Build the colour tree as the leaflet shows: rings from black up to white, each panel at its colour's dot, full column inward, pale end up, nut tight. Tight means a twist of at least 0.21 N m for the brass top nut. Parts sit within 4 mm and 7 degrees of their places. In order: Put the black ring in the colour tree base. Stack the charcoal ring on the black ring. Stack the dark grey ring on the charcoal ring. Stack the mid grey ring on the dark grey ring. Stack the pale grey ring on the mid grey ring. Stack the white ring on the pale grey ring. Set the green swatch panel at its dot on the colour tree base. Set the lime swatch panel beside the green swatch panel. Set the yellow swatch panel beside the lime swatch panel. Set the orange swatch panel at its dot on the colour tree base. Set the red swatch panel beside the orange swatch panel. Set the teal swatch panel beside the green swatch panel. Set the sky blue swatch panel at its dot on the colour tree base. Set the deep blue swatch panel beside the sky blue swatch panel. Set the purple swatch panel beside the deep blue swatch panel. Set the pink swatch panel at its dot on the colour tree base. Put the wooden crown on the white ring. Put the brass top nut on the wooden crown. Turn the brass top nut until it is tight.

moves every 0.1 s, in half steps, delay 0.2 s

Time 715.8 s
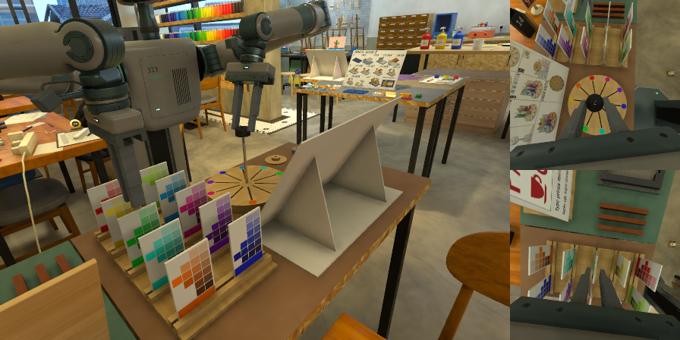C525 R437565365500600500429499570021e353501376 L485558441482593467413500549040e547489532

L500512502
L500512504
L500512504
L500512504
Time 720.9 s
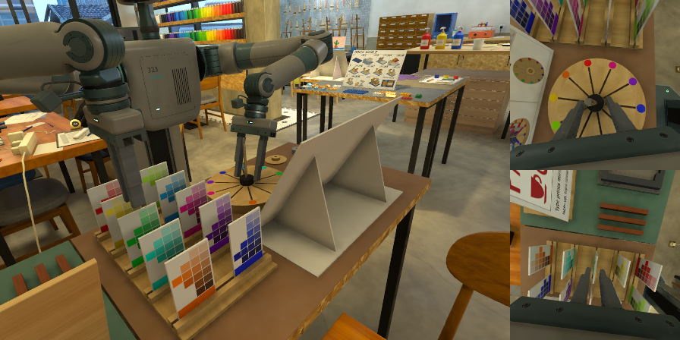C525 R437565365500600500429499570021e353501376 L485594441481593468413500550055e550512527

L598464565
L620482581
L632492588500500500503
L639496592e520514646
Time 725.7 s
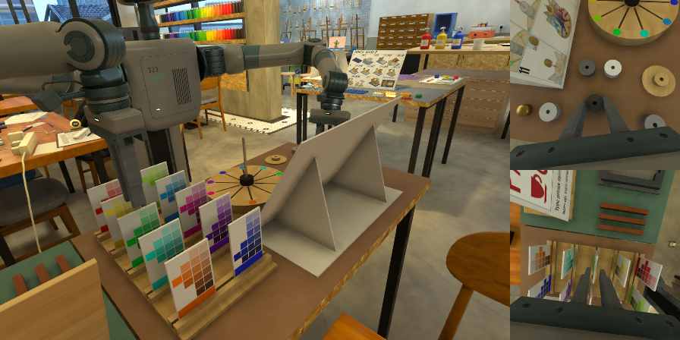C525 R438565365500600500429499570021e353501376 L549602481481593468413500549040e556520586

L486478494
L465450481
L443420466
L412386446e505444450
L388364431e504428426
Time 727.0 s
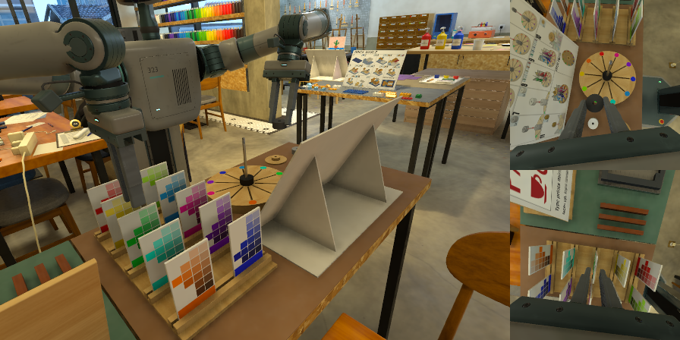C525 R437565365500600500429499570021e353501376 L508557455482593468413500549040e553492555

L415494450
L439500468
L466506483
L484512492
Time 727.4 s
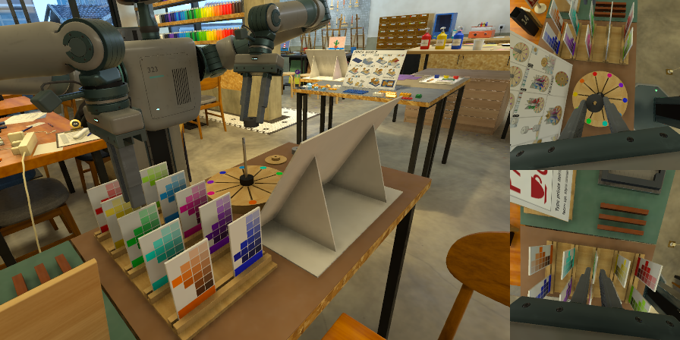C525 R437565365500600500429499570021e353501376 L489553443482593468413500549040e547485536

L494522498
L498526502
L498524502
L500516502
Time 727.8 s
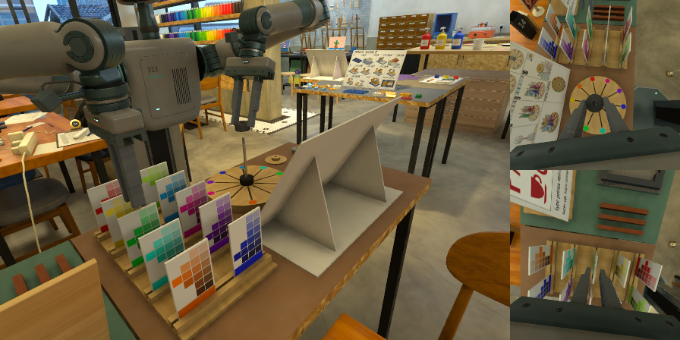C525 R437565365500600500429499570021e353501376 L485555440481593468413500549040e546485532

hold
L500502504
hold
hold
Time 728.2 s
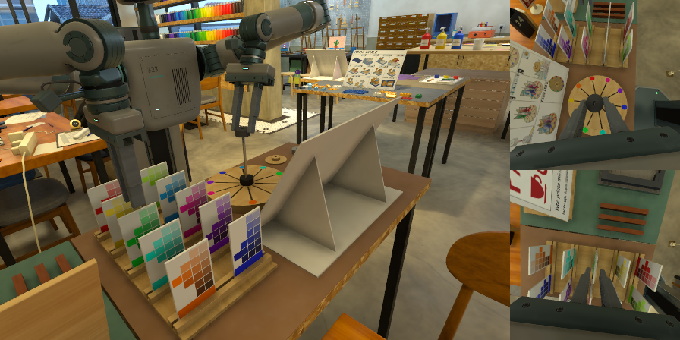C525 R437565365500600500429499570021e353501376 L485558440481593468413500549040e546487531

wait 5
L500498504
hold
hold
L502498504
L502502506
L502504506
L500508506
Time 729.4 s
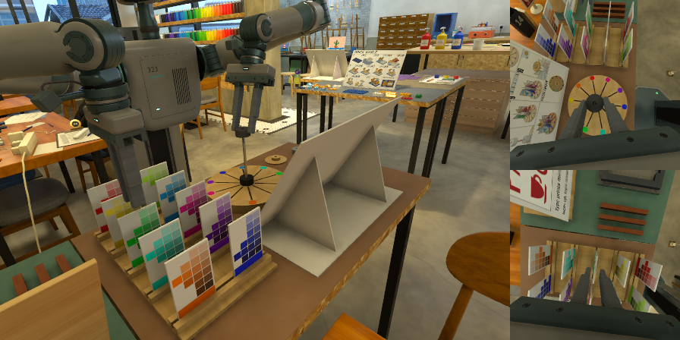C525 R437565365500600500429499570021e353501376 L485558440481593468413500549040e546487531

L500510504
L500512504
L500512504
L500512504
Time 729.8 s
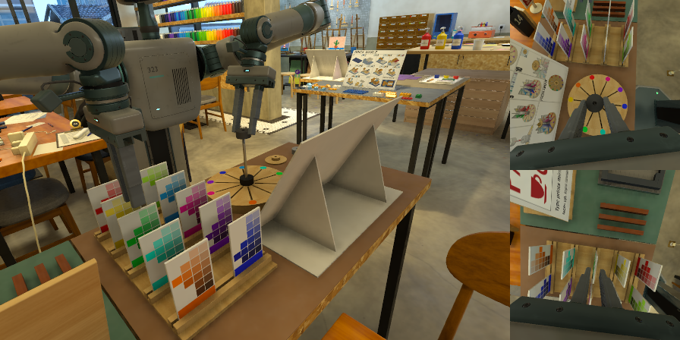C525 R437565365500600500429499570021e353501376 L485560441481593468413500549040e547488532

L500514504
L500512504
L500512504
L500512502
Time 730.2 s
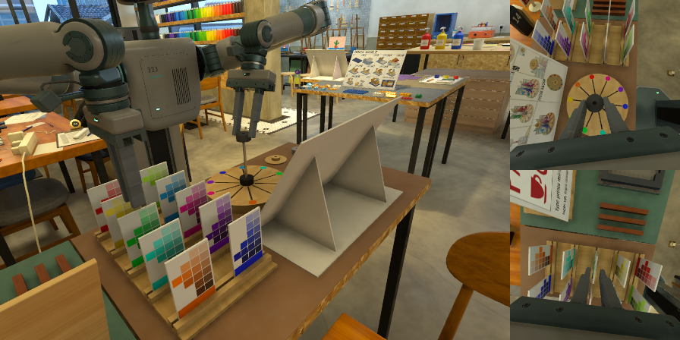C525 R437565365500600500429499570021e353501376 L485562441481593468413500550040e547489531

L500512502
L500512502
L500508504
L500498504
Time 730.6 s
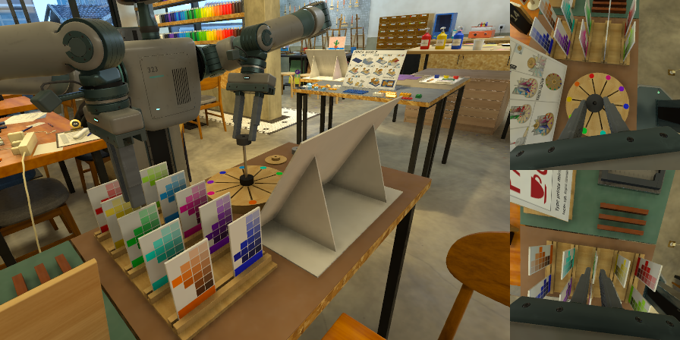C525 R437565365500600500429499570021e353501376 L485564441482593468413500550040e547490531

hold
hold
hold
hold
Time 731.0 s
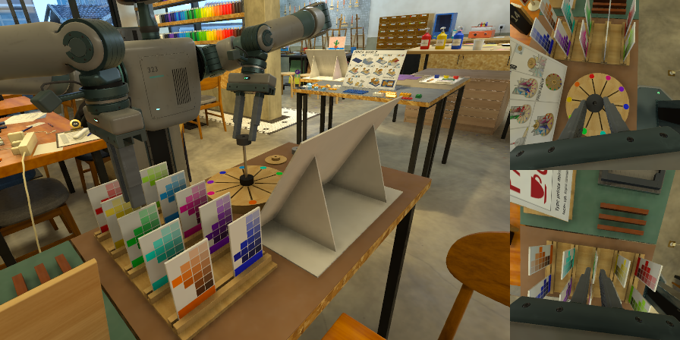C525 R437565365500600500429499570021e353501376 L485564441481593468413500550040e547491531

hold
hold
L498496502
L498494502
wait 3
L500502502
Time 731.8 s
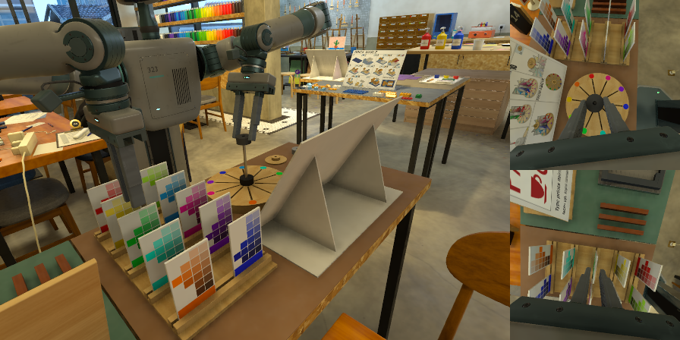C525 R437565365500600500429499570021e353501376 L485564441481593468413500549040e547490531

L500504502
L500506504
L500506504
L500508504
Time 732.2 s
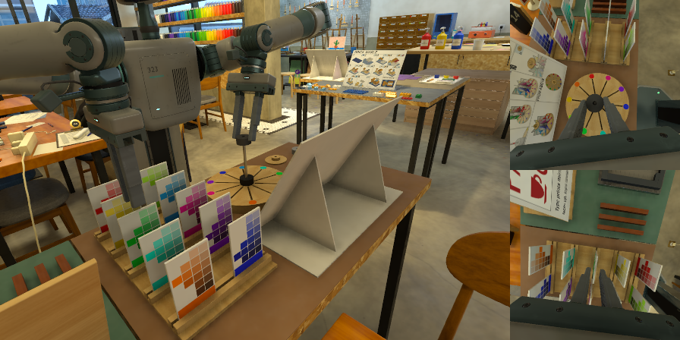C525 R437565365500600500429499570021e353501376 L485564440481593468413500549040e547491531

hold
hold
hold
hold
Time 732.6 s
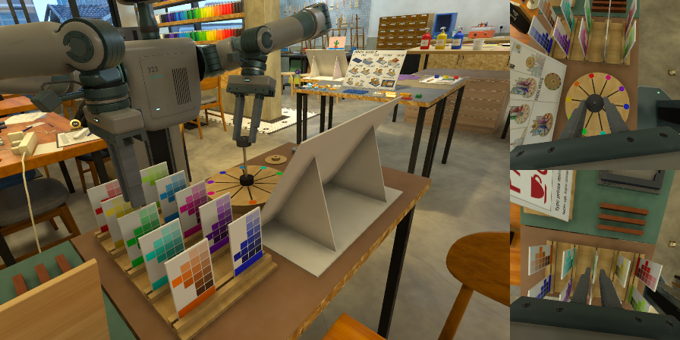C525 R437565365500600500429499570021e353501376 L485566441481593468413500549040e547491531

L498506502
L498516502
L500542502
L500566504
L500588504
L500598504e506556482
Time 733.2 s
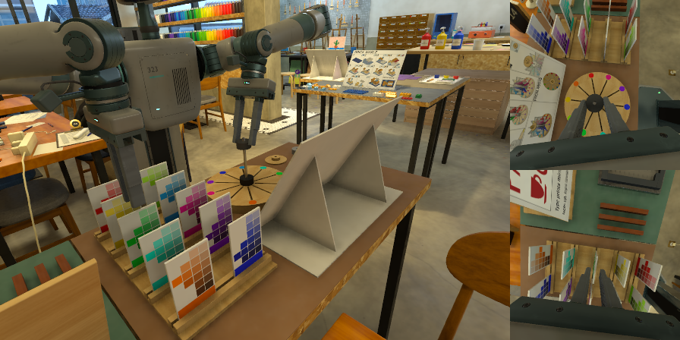C525 R437565365500600500429499570021e353501376 L485568440481593468413500549040e548493530

L500590502
L500576504
L500552504
L500530502
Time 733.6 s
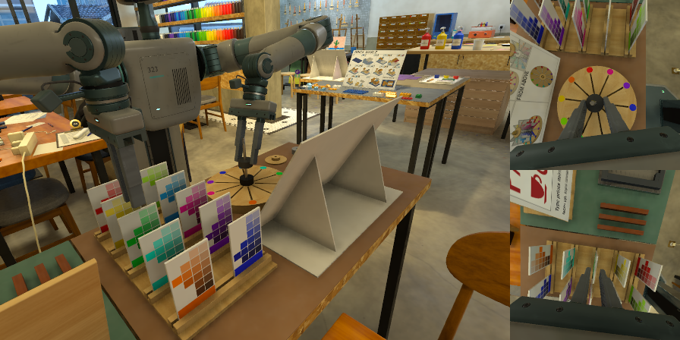C525 R437565365500600500429499570021e353501376 L485583440481593468413500550040e549502528

L500514502
L500504502498500498515
hold
L498500504500500500500
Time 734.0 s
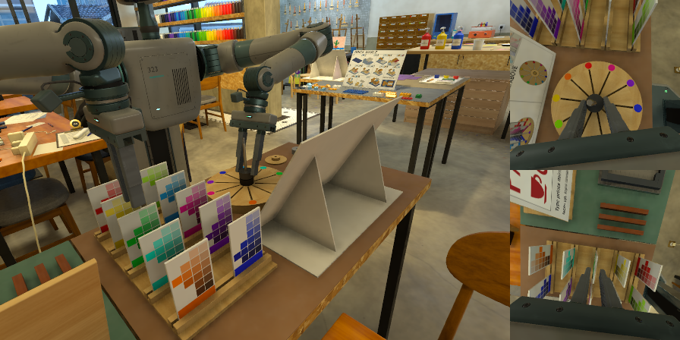C525 R437565365500600500429499570021e353501376 L485590441481593468413500549040e549506527

hold
hold
L500498502
hold
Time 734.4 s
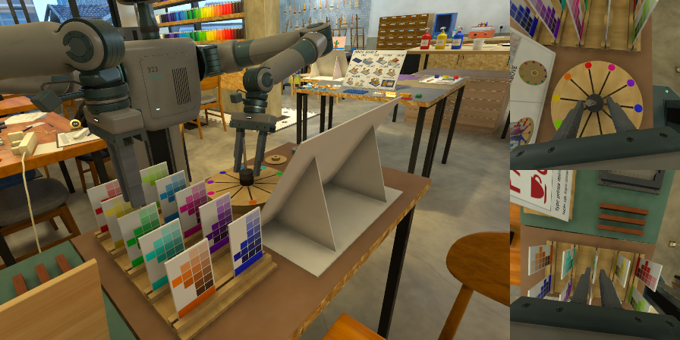C525 R437565365500600500429499570021e353501376 L485591441482593467413500549055e549506526

hold
L500490502
L500476504
L500442502
L500408504e494444514
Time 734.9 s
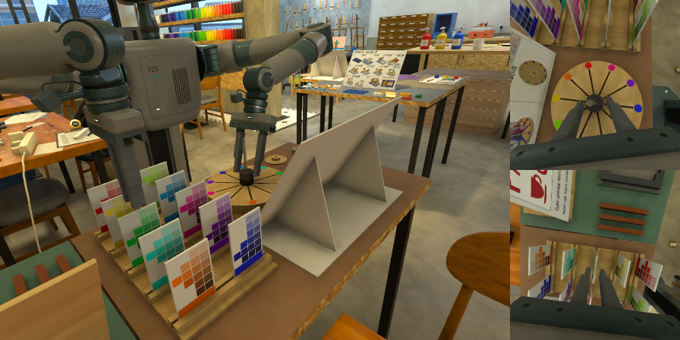C525 R437565365500600500429499570021e353501376 L485590441481593468413500549055e549506526

L506372504500496500500e493424524
L516352510500492500500e491414534
L545350519500482500500e498420558
L573364530500470500500e502428578
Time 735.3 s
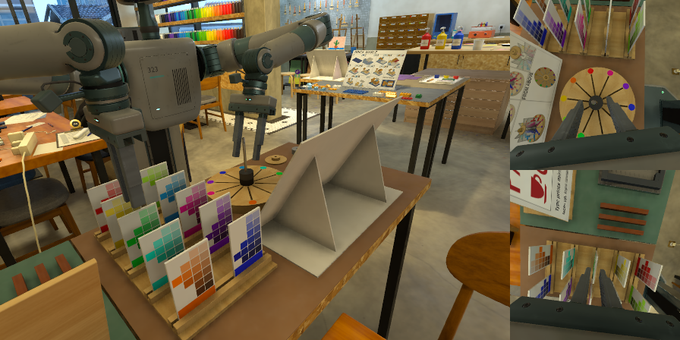C525 R437565365500600500429499570021e353501376 L486575441482593467413500548055e548498529

L611408543500454500500
L638458554500442500503
L656526560500434500500
L662582562500432500500e531546595
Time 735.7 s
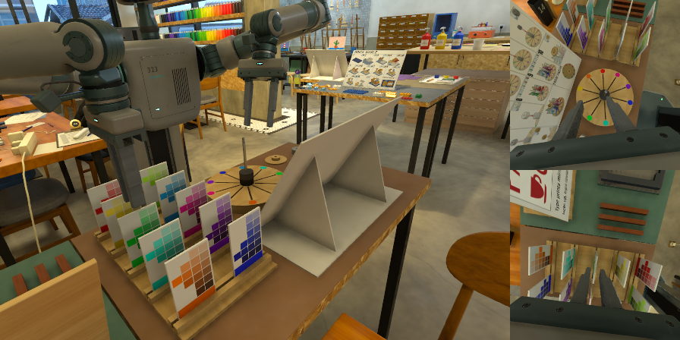C525 R437565365500600500429499570021e353501376 L499555445488593464405500532057e549486541

L656626560500434500500e528566573
L644646554500440498500
L615646545500452498500
L585634536500464498500
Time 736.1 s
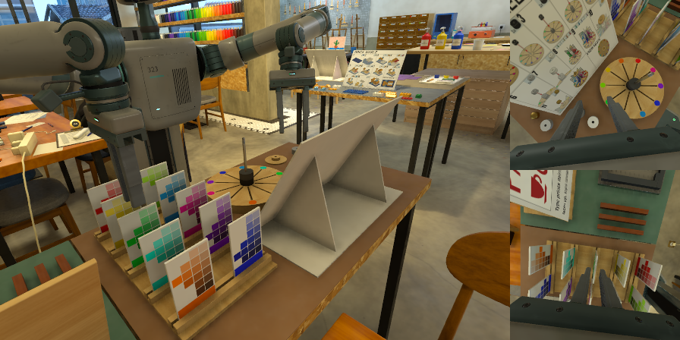C525 R437565365500600500429499570021e353501376 L525568454502593463400499494058e553491557

L551610523500478498500e512560508
L526584513500488498500
L510552506
L502528502
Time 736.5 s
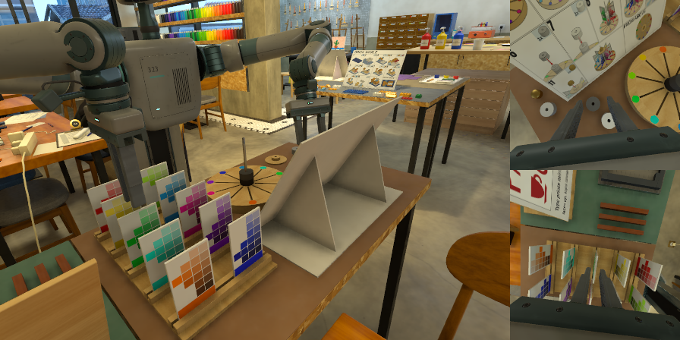C525 R438565365500600500429499570021e353501376 L538590460509593464403500475058e557504563

L500512502
hold
hold
hold
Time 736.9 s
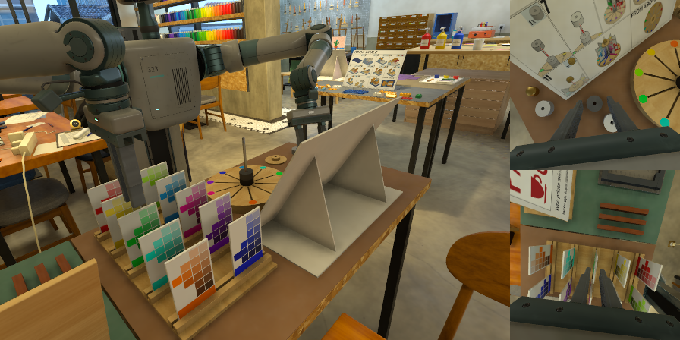C525 R437565365500600500429499570021e353501376 L539595460510593464404500473058e557507562

hold
hold
hold
L498498500
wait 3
L502508504
L502516504
L504524504
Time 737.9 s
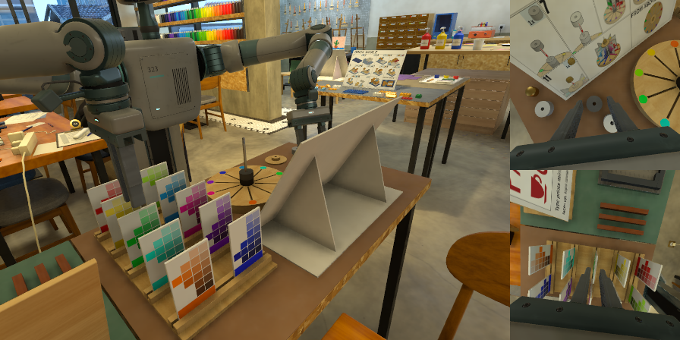C525 R437565365500600500429499570021e353501376 L539595460510593464404500473058e557508562

L502528504
L502528504
L500522502
L500514502
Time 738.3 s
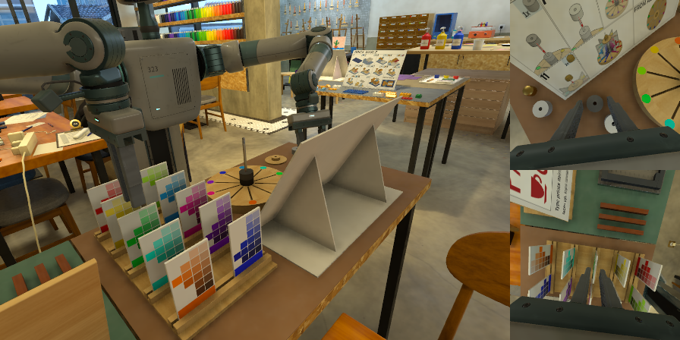C525 R437565365500600500429499570021e353501376 L540598460510593464404500473058e557510562

L500508502
hold
hold
hold
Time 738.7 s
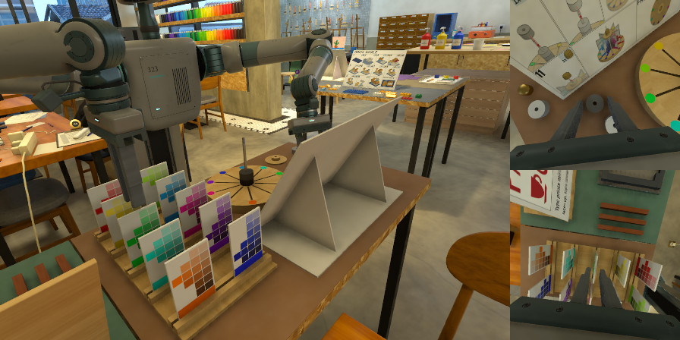C525 R437565365500600500429499570021e353501376 L540602460510593464404500473058e558512561

L498498502500500500460
L498498502500500500460
L498498502500500500460
hold
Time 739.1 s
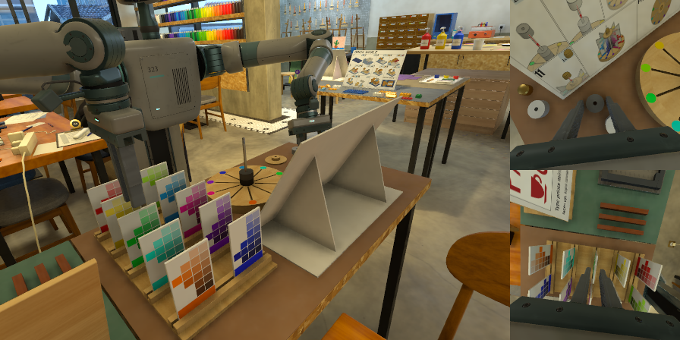C525 R437565365500600500429499570021e353501376 L540602460510593464404500473040e558512561

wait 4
L494490500
L484476496e498484488
L456442485e493460470
L425408474
L389372461
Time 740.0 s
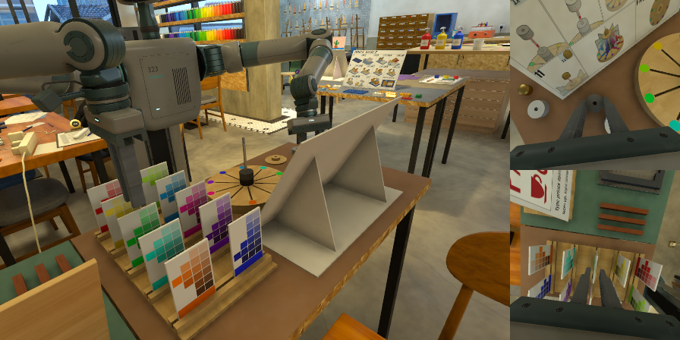C525 R437565365500600500429499570021e353501376 L539601460510593464404500473040e557511561

L361350452e467400407
L342338446e453386389
L334336445e439378384
L338354446e431388386
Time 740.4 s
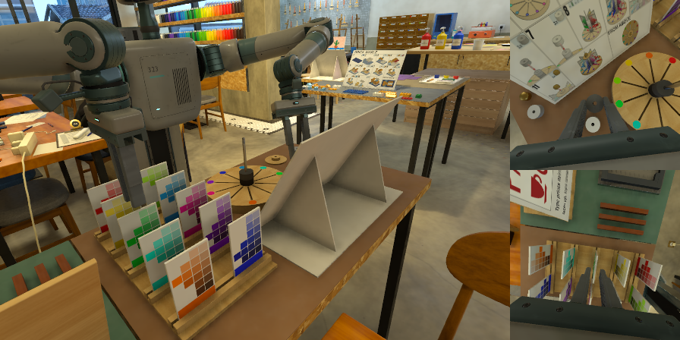C525 R437565365499600500429499570021e353501376 L524583454511593464404500473040e555500552

L351378452e427404394
L379418461e438434412
L409454472e452460431
L444486484
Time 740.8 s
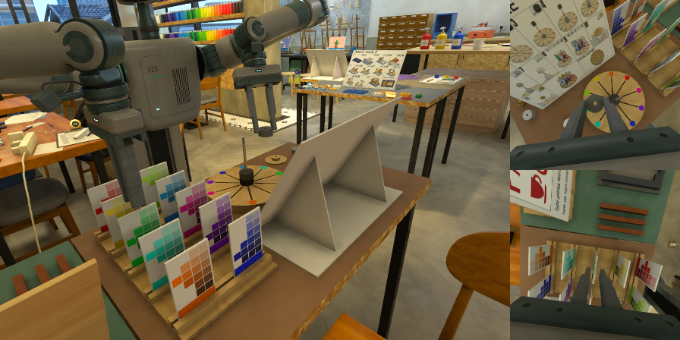C525 R437565365500600500429499570021e353501376 L498558445511593464404501473040e544480533

L470504491
L488518498
L496526500
L498526502
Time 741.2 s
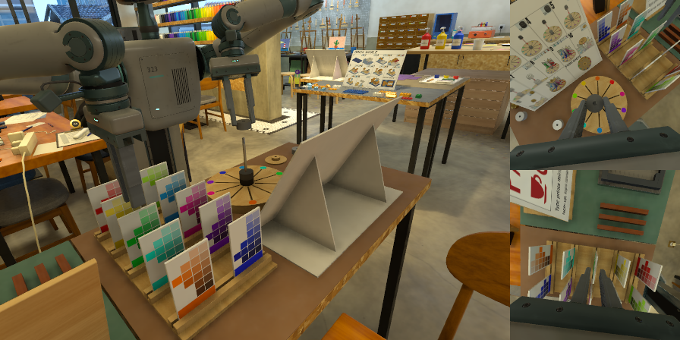C525 R437565365500600500429499570021e353500376 L486553441511593464404501473040e538475524

L498518502
hold
hold
L500500504
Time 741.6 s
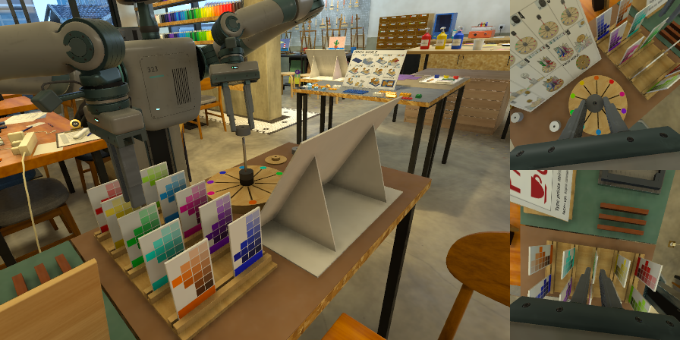C525 R437565365500600500429499570021e353501376 L485558440510593464404500473040e538477522

hold
hold
hold
hold
hold
hold
L500498504
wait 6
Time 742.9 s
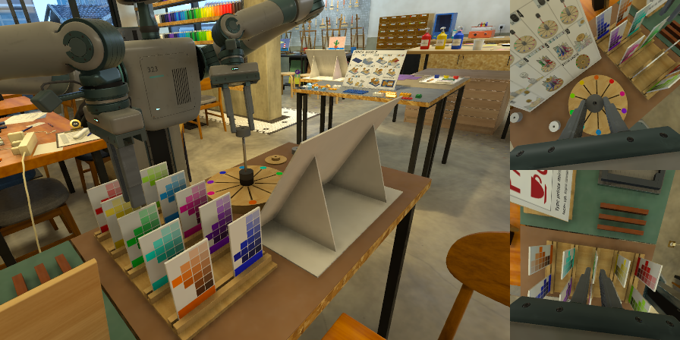C525 R437565365500600500429499570021e353501376 L485558441510593464404500473040e538477522

hold
L500500502
L500502502
L500506502
L500508502
L500510502
L500512502
L500512502
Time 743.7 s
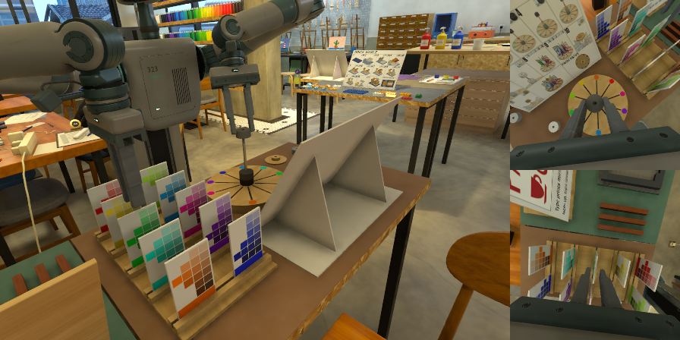C525 R437565365500600500429499570021e353501376 L485559440510593464404500473040e538478522

L498512504
L498512504
L500512504
L500512502
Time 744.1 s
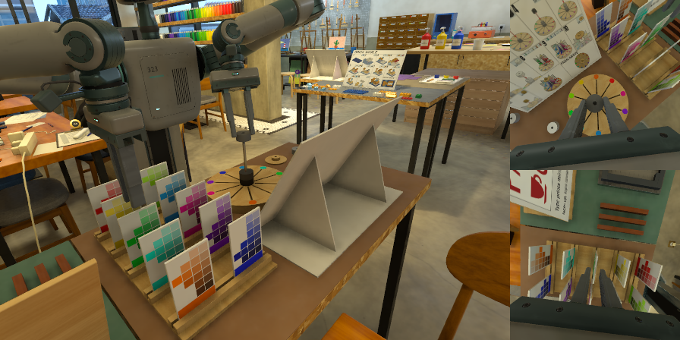C525 R437565365500600500429499570021e353501376 L485562440510593464404500473040e539479521

L500512502
L500512502
L500512504
L500508504
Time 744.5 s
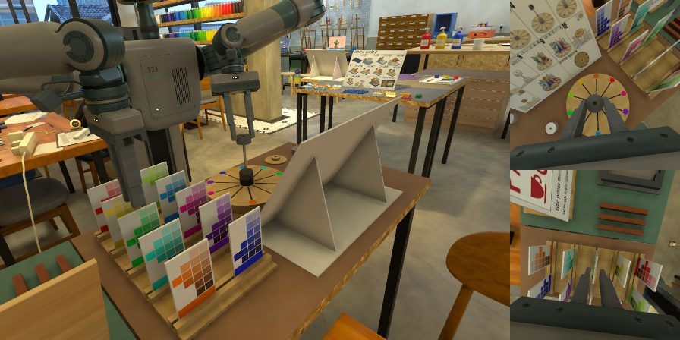C525 R437565365500600500429499570021e353501376 L485564440510593464404500473040e539481521

hold
L500500502
hold
hold
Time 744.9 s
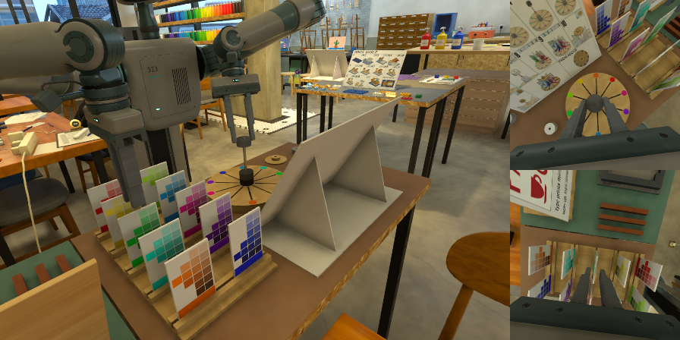C525 R437565365500600500429499570021e353501376 L485565440510593464404500473040e539482520

L500508502
L500522504e502512494
L500554504e504530484
L500580504
L500592502
L500588502
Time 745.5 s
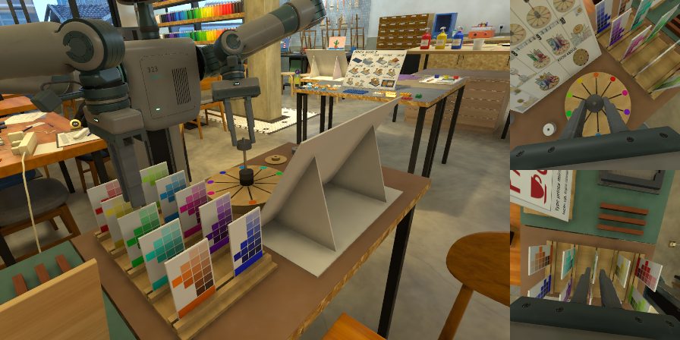C525 R437565365500600500429499570021e353501376 L485569440510593464404501473040e539484519

L500564504
L500540504
L498518504
L500508504500500500515
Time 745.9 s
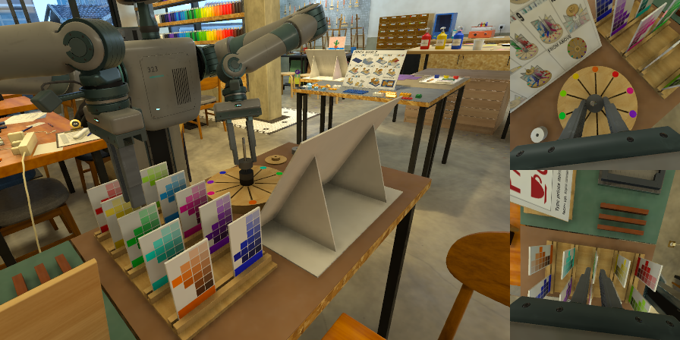C525 R437565365500600500429499570021e353501376 L485583440510593464404501473040e541494515

hold
hold
hold
hold
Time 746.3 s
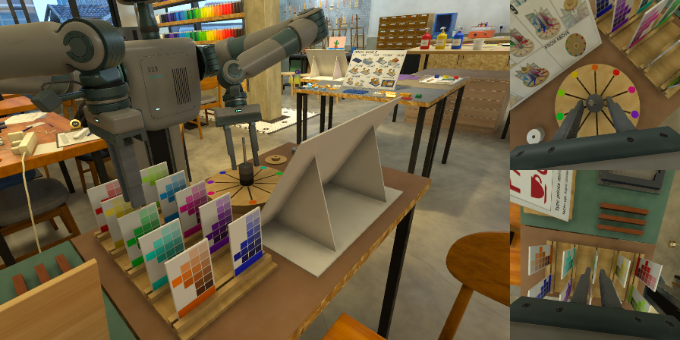C525 R437565365500600500429499570021e353501376 L485586441510593464404501473055e541496515

hold
L500490502e496488500
L500478502
L498448502
L498418504
L504386510500504500500
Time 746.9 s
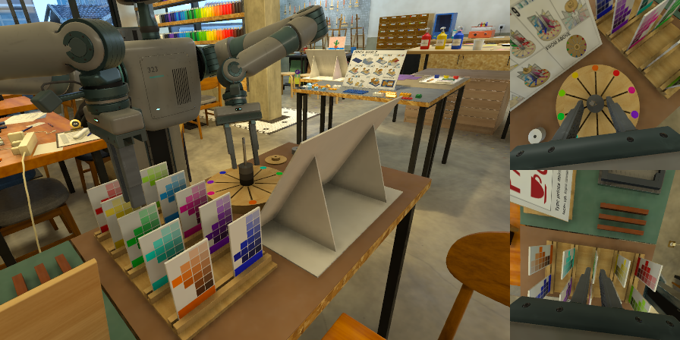C525 R437565365500600500429499570021e353501376 L485584440510593464404501473055e541494515

L513370522500508500500e502424562
L527376545500520500500e519436596
L544398571500532502500e538462629
L563432600500548502500
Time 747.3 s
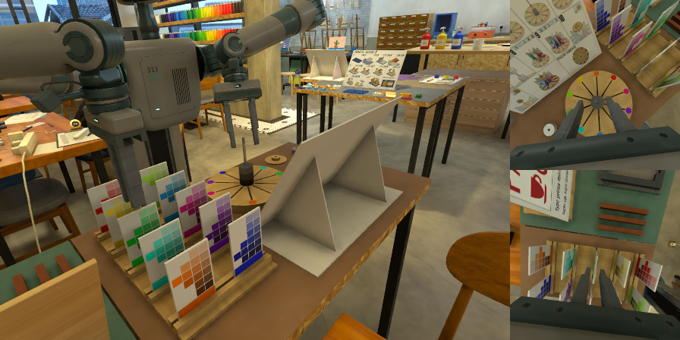C525 R437565365500600500429499570021e353501376 L487566442510593464403501476055e540484521

L579462622500560502503
L588484638500566500500
L590496644500570500500e542576709
L590510646500570500500e524582701
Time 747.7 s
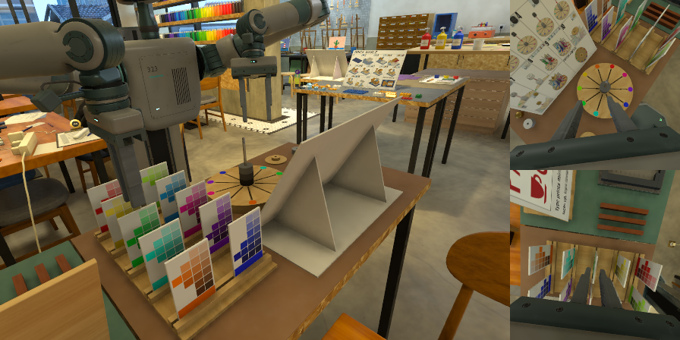C525 R437565365500600500429499570021e353500376 L497555458499593463400500503058e548481545

L590526646500572500500e507588690
L592560644500570500500e495596672
L590592642502570500500
L584622632502564500500
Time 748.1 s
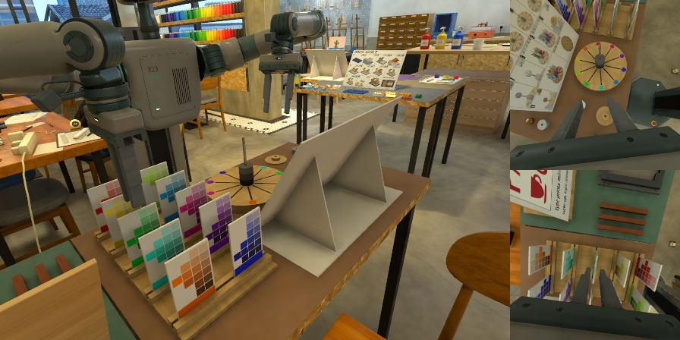C525 R437565365500600500429499570021e353501376 L512557481485592465409501542058e554494580

L573638618502556500500
L557636592502544500500
L540624569502534498500
L523598541
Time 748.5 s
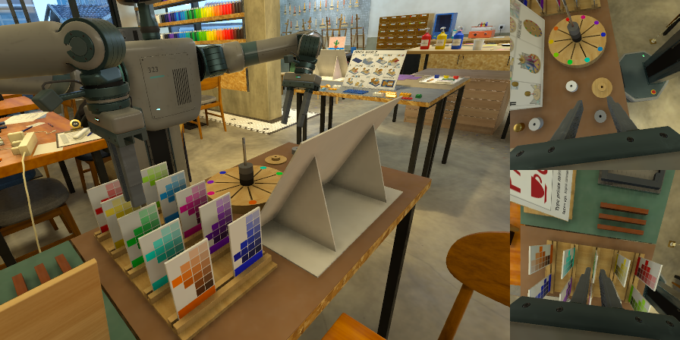C525 R438565365500600500429499570021e353501376 L526577502473592473429500570058e551511603

L513574522500510498500e498520506
L504546510500504498500
L502526504
hold
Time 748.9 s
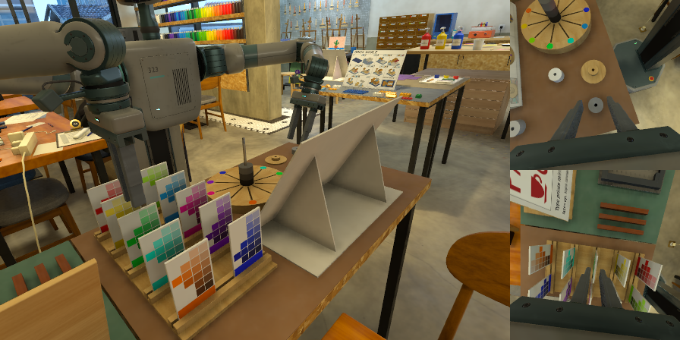C525 R438565365500600500429499570021e353501376 L530593509470592477438500578058e549518609

hold
L498500502
hold
hold
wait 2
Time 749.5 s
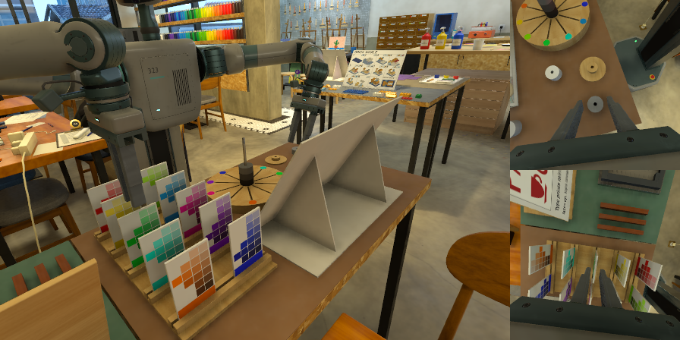C525 R438565365500600500429499570021e353501376 L530595509471593477438500579058e550519609

L496498500
hold
hold
L498498500
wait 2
L502506502
L504516504
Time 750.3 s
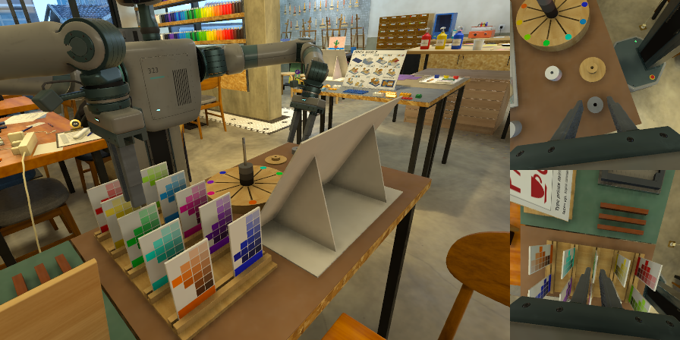C525 R438565365500600500429499570021e353501376 L530595509471593477438500579058e550519608

L504524504
L504528504
L502526502
L500522500
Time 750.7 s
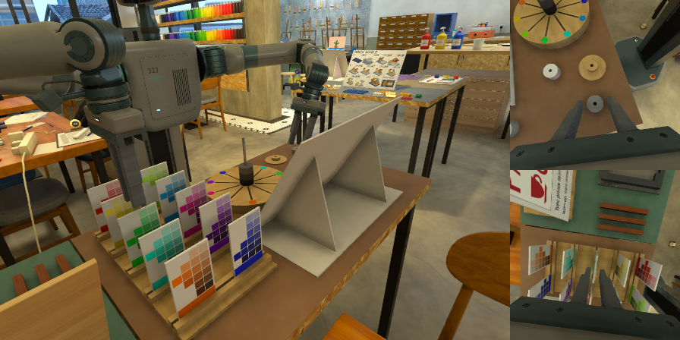C525 R438565365500600500429499570021e353501376 L531598509470593477438500579058e550520608

L498516500
hold
hold
hold
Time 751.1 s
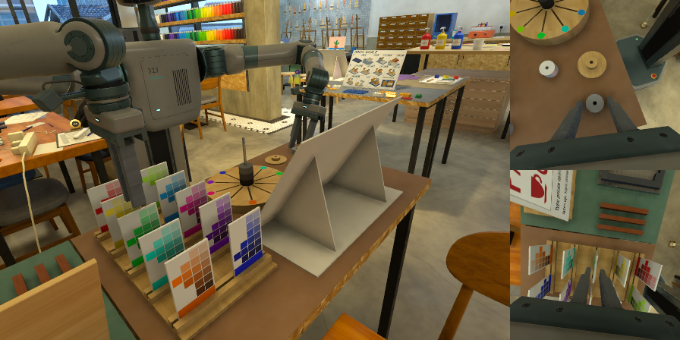C525 R438565365500600500429499570021e353501376 L531602509470593477438500579058e550521608

L498500502500500500460
L500500502500500500460
L500498502500500500460
L500498500500500500490
